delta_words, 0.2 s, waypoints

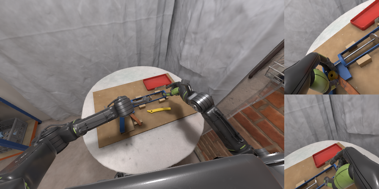R 139 476 398, -68 66 32, 43 1 90, 22, tips 15 21 124, 16 73 125, 7 44 74, -10 40 66, -21 39 60. L -92 559 326, 1 100 1, 36 0 -93, 20, tips 16 -29 124, 24 -63 125, 5 -65 125, -10 -43 56, -22 -42 51. Base. Head -9 52. Camera 626, 0 79 61, 100 0 0

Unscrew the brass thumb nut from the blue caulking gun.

R right 0 close 1t500499500i500500500m500499500r500500500l500500500 L right 1 cw 3 close 15t500494499i500503499m500503499r500500500l501500500 B500500500 E499500
